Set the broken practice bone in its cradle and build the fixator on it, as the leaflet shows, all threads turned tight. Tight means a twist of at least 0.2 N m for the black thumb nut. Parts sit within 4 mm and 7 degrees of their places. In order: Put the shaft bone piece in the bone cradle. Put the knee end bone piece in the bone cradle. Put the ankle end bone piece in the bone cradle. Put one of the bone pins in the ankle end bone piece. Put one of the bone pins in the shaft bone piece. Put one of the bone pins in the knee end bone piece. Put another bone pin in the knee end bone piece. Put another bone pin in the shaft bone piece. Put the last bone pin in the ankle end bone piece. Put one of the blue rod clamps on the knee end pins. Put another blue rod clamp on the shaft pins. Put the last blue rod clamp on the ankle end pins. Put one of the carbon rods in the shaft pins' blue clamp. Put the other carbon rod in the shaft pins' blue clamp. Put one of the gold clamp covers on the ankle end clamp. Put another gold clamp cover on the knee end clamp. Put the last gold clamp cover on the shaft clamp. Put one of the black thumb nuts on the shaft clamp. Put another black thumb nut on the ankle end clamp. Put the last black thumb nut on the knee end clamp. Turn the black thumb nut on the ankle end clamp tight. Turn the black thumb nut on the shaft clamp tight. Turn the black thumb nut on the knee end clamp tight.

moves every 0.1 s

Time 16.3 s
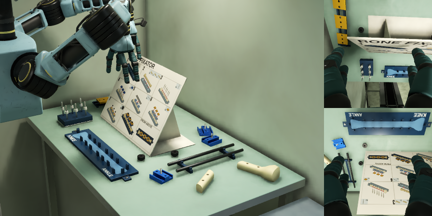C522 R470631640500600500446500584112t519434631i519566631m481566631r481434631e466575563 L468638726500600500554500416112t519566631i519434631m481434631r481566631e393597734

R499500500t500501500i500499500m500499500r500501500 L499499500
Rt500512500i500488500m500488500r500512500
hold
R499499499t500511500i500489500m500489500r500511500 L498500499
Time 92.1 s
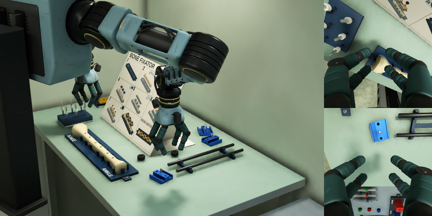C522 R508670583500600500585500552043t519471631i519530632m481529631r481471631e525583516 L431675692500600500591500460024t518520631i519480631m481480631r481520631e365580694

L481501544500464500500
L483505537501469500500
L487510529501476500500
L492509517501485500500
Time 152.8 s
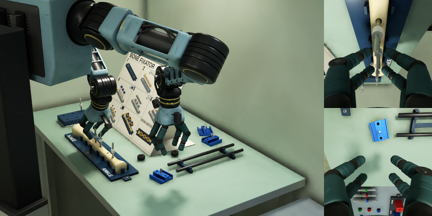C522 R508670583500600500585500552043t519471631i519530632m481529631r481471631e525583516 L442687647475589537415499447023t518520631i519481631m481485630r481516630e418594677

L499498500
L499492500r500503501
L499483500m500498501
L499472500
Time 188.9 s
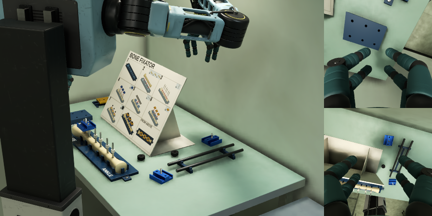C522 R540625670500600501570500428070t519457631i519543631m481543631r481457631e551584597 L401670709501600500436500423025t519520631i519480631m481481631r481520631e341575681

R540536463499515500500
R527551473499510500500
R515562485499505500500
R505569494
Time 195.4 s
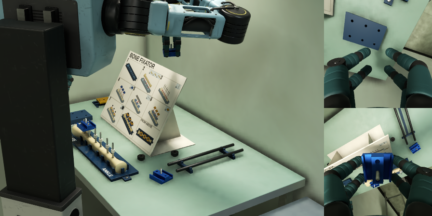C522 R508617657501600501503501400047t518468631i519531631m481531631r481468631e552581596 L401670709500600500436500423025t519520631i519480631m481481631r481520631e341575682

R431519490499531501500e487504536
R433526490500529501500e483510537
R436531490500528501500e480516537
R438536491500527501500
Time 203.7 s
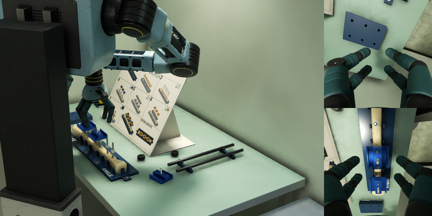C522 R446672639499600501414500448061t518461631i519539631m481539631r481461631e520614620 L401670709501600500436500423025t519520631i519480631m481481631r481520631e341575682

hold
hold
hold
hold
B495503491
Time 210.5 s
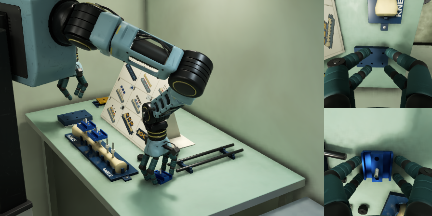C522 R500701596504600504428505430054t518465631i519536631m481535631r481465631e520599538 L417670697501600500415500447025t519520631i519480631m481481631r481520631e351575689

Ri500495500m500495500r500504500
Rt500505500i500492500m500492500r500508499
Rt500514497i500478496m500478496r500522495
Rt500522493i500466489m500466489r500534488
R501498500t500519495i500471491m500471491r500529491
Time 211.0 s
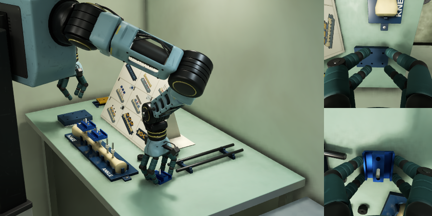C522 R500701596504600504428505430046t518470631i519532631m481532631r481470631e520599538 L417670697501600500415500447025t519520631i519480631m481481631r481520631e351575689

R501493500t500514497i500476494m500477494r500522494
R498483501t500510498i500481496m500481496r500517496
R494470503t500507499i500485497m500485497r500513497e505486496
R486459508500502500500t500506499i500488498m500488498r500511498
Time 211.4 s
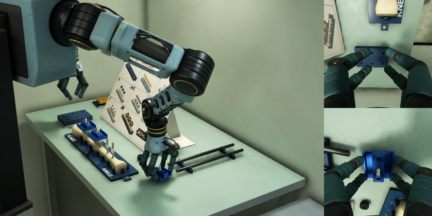C522 R500697596504600504428506431047t518470631i519533631m481532631r481469631e521597536 L417670697500600500415500447025t519520631i519480631m481481631r481520631e351575689

R475454516500503500500t500506499i500489498m500489498r500510498
R464455523500505500500t500506499
R456459530500506500500m500488498r500511498
R451464533500506500500t500507499i500487498m500487498r500512498
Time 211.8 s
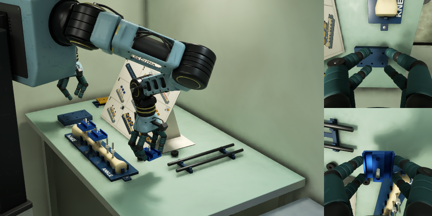C522 R490682603505600504425506434047t518469631i519533631m481532631r481469631e522595541 L417670697500600500415500447025t519520631i519480631m481481631r481520631e351575689

R448469535500507500500t500508499r500513498e494512551
R446475536500507500500e490513557
R444481537500507500500
R445487537500507501500t500507499
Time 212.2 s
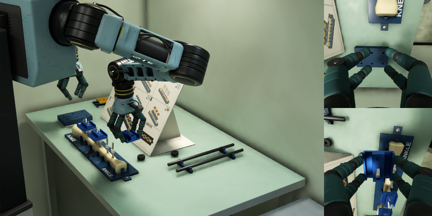C522 R473673616505600503420506440047t518469631i519533631m481532631r481469631e519600558 L417670697500600500415500447025t519520631i519480631m481481631r481520631e351575689

R445492536500507501500
R452499531500506501500i500488498m500488498r500512498
R461506525501505500500
R474510516
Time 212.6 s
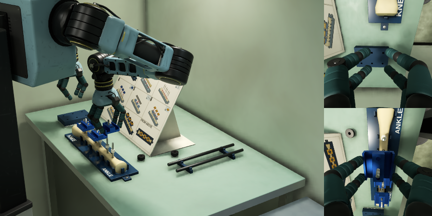C522 R456672627505600502416506446047t518469631i519533631m481532631r481469631e510606575 L416670697501600500415500447025t519520631i519480631m481481631r481520631e351575689

hold
R495503501
Rt500506499r500511498
hold
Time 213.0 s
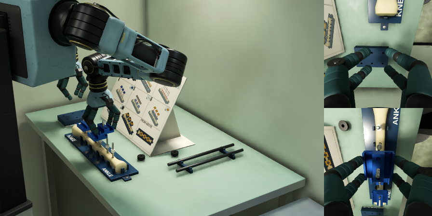C522 R453674629505600503415506447047t518469631i519533631m481532631r481469631e507608578 L417670697501600500415500447025t519520631i519480631m481481631r481520631e351575689

hold
Rt500507499
hold
R501500498
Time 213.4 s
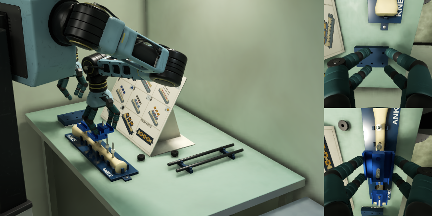C522 R452674629505600503415506447047t518469631i519533631m481532631r481469631e507608578 L416670697501600500415500447025t519520631i519480631m481481631r481520631e351575689

hold
hold
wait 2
R504500494498500500500
R507501489497499499500
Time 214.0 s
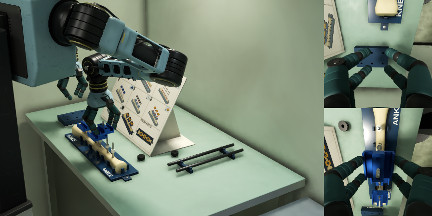C522 R453675629505600503415506447047t518469631i519533631m481532631r481469631e507608578 L416670697501600500415500447025t519520631i519480631m481481631r481520631e351575689

R510502485495498498500
R511503483495498498500
R510503484495498498500
R509503485495499498500
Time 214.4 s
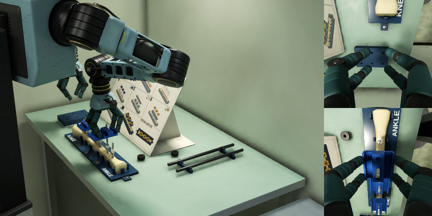C522 R456676624507600497416504445047t518469631i519533631m481532631r481469631e509607576 L417670697501600500415500447025t519520631i519480631m481481631r481520631e351575689

R507503488496499498500
R505503491497499498500
R503503494498499499500
R501503497498499499500
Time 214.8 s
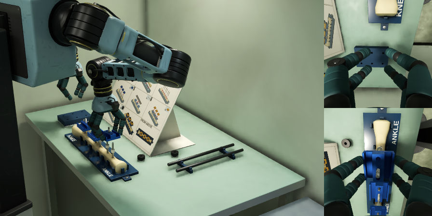C522 R458677621509599494417504444047t518469631i519533631m481532631r481469631e509607575 L417670697501600500415500447025t519520631i519480631m481481631r481520631e351575689

R500504498498500499500
R500504499
R500504499
R500503499
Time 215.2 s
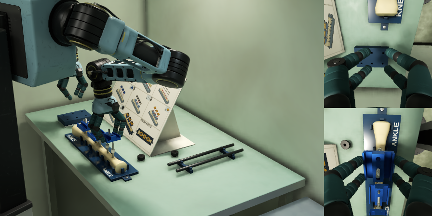C522 R458678621510599492417504444047t518469631i519533631m481532631r481469631e509607575 L416670697501600500415500447025t519520631i519480631m481481631r481520631e351575689

R500502498
R500501497501500500500
R501500497503500501500
R501500497505500503500
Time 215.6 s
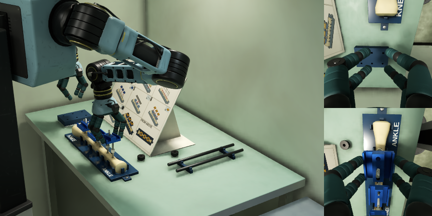C522 R458679621510599493417504444047t518469631i519533631m481532631r481469631e509608575 L416670697501600500415500447025t519520631i519480631m481481631r481520631e351575689

R501501497507500505500
R501502497509500506500
R501501497507500505500
hold
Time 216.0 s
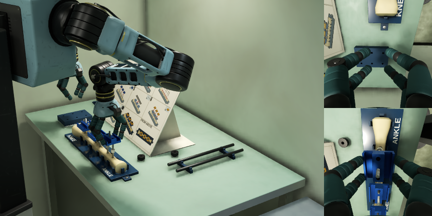C522 R459680620504600501417504444047t518469631i519533631m481532631r481469631e511608569 L417670697501600500415500447025t519520631i519480631m481481631r481520631e351575689

hold
hold
R500502499
R500505499
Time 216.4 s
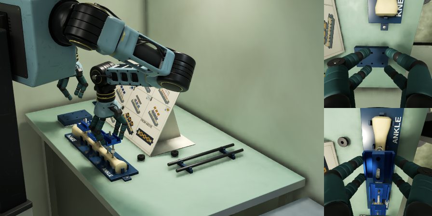C522 R459680620503600502417504445047t518469631i519533631m481532631r481469631e512608568 L417670697501600500415500447025t519520631i519480631m481481631r481520631e351575689

R499508498500501500500
R499509498
R499510497500502500500
R499509497
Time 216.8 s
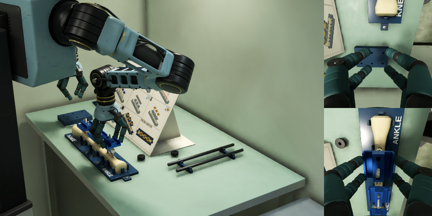C522 R459683620503600502416504445047t518469631i519533631m481532631r481469631e511609568 L417670697501600500415500447025t519520631i519480631m481481631r481520631e351575689

R498507498
R499505498500501500500
hold
hold
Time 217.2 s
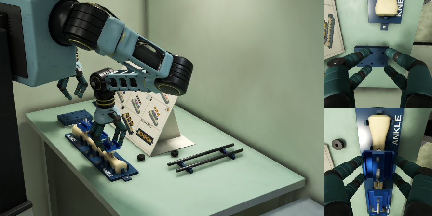C522 R458685620503600502416504447047t518469631i519533631m481532631r481469631e510610568 L417670697501600500415500447025t519520631i519480631m481481631r481520631e351575689

hold
Rt500503500i500494499m500494499r500506499
Rt500500501i500501500m500501500r500501500
Rt500498500i500502500m500502500r500498500
Rt500496500i500504500m500504500r500496500
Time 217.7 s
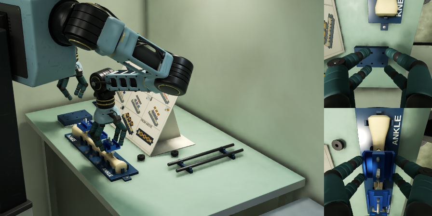C522 R458685620503600502415504447051t518467631i519534631m481534631r481467631e510610568 L417670697501600500415500447025t519520631i519480631m481481631r481520631e351575689

Rt500490499i500509500m500509500r500490500
Rt500491500m500509500r500490500
Ri500505500m500506500r500493500
Ri500502500m500502500r500497500
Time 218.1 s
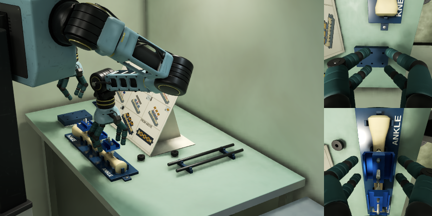C522 R458685620503600502415503447067t518458631i519542631m481542631r481458631e510610568 L417670697501600500415500447025t519520631i519480631m481481631r481520631e351575689

R500497499e501496502
R500491499e503494502
R500484499e504492502
R500479499e505492501
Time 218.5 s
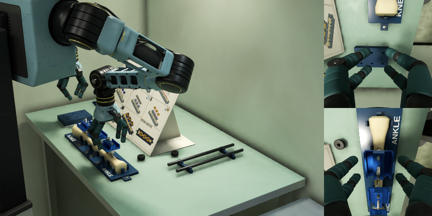C522 R458682620503600502415504447068t518458631i519542631m481542631r481458631e511608569 L417670697501600500415500447025t519520631i519480631m481481631r481520631e351575689

R500477499e505492501
R500480498e504493501
R500485499e504494501
R500491499
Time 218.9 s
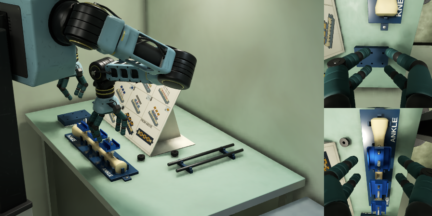C522 R458676620503600502416504447068t518458631i519542631m481542631r481458631e513606569 L417670697501600500415500447025t519520631i519480631m481481631r481520631e351575689

hold
hold
hold
Rt500506500i500494500m500494500r500506500
R501498498t500512500i500488500m500488500r500512500
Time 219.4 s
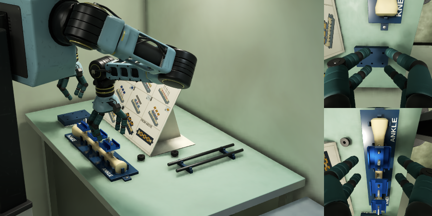C522 R458675620503600502415503447063t518461631i519540631m481540631r481460631e513606569 L417670697501600500415500447025t519520631i519480631m481481631r481520631e351575689

R506492495500497499500t500512500i500488500m500488500
R516486491499493499500t500512500i500488500m500488500r500512500
R533487484498486498500t500512500i500488500m500488500r500512500
R549492477496480498500t500508500i500491500m500491500
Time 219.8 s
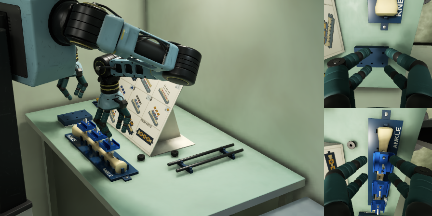C522 R465671617504600501421504439033t518476631i519526631m481526631r481474631e516602566 L416670697501600500415500447025t519520631i519480631m481481631r481520631e351575689

R562497475495474496500t500507498i500489497m500489497r500511497
R568499476494470495500t500504500i500496500m500496500r500505500
R571499482494468494500t500508498i500489497m500489497r500511497
R572500487495467493500t500515495i500479492m500479492r500521492
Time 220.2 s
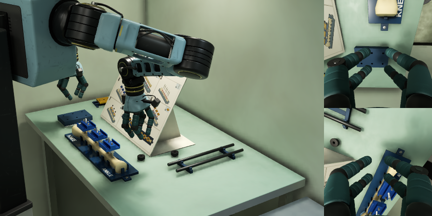C522 R488671609510599497446503416016t518484630i519516630m481516630r481484630e522593552 L417670697501600500415500447025t519520631i519480631m481481631r481520631e351575689

R573499496495466493500t500503499i500496499m500496499r500504499
R573500502496465492500t500495502i500506503m500506503r500494503e506479484
R572499510497465492500i500512505
R571500517498465491500m500508503r500492503
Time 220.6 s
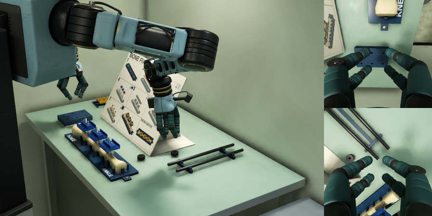C522 R512671610519598499484502401018t518482631i519516631m481516631r481484631e525586545 L417670697501600500415500447025t519520631i519480631m481481631r481520631e351575689

R568504525499465491500
R564510531500466491500t500499500
R559518537501468492500
R554524541501470492500
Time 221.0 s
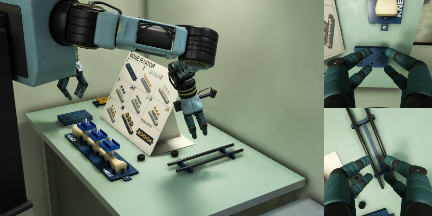C522 R534675621526596506522501402021t518481631i519518631m481519631r481482631e525585549 L417670697501600500415500447025t519520631i519480631m481481631r481520631e351575689

R548530542502472492500
R542533541502475493500
R533531536503479494500
R524526529503484496500
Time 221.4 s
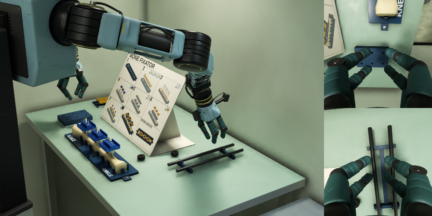C522 R549686634530594515548499412021t518481631i519519631m481519631r481481631e522591561 L417670697501600500415500447025t519520631i519480631m481481631r481520631e351575689

R513516518
R504508509
R500502503501498499500
hold
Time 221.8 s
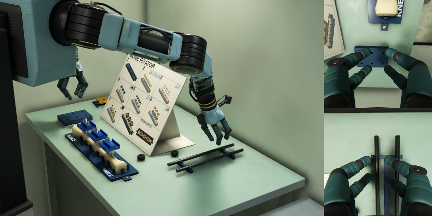C522 R551689638530594519553500415021t518481631i519519631m481519631r481481631e520594565 L417670697501600500415500447025t519520631i519480631m481481631r481520631e351575689

hold
hold
R497505500
R496511500
R496516500
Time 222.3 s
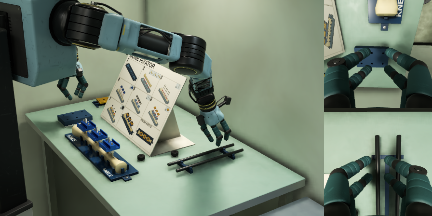C522 R551690638530593519553500415021t518481631i519519631m481519631r481481631e519595566 L417670697501600500415500447025t519520631i519480631m481481631r481520631e351575689

R498518499
R498518499
R499516499
R499512499
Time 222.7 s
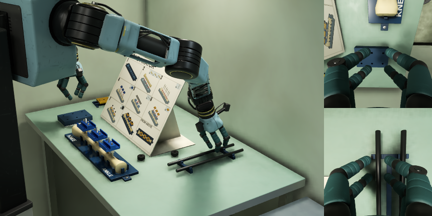C522 R551697638530593519553500415021t518481631i519519631m481519631r481481631e516599569 L417670697501600500415500447025t519520631i519480631m481481631r481520631e351575689

R499508499
hold
hold
hold
hold
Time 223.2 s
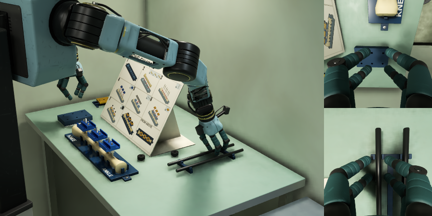C522 R550699638530593519553500415021t518481631i519519631m481519631r481481631e515601569 L417670697501600500415500447025t519520631i519480631m481481631r481520631e351575689

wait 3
R499499499
hold
hold
Rt500505500i500495500m500495500r500505500
R499499499
Ri500495500m500495500r500505500
Rt500505500i500495500m500495500r500505500
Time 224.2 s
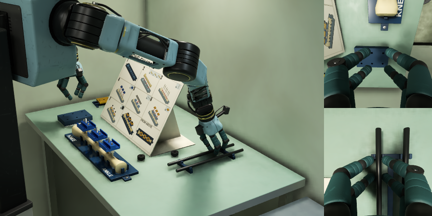C522 R550699638530593519553500415012t518486631i519514631m481514631r481486631e515601569 L417670697501600500415500447025t519520631i519480631m481481631r481520631e351575689

Rt500505500i500495500m500495500r500505500
R499499499i500495500m500495500r500505500
Rt500505500i500495500m500500499r500503500
Rt500505500i500500499r500500499
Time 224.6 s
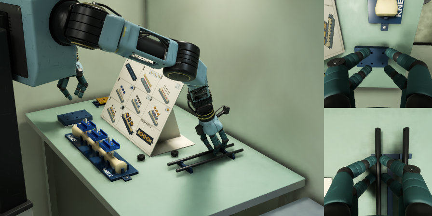C522 R550699638530593519553500415003t518491631i519510632m481513632r481489632e515601569 L417670697501600500415500447025t519520631i519480631m481481631r481520631e351575689

Rt500505500i500500499
Rt500502499i500495498m500494498r500506498
Rt500503497i500490496m500489496r500511496
Rt500504497i500488496m500487496r500512496
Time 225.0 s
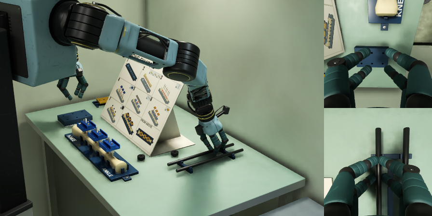C522 R550699638530593519553500415000t518494630i519507630m481512631r481490631e515601570 L417670697501600500415500447025t519520631i519480631m481481631r481520631e351575689

R499496499i500489495m500486495r500513494
R499489499m500487495r500513495
R499481499i500491496e508486496
R500473498
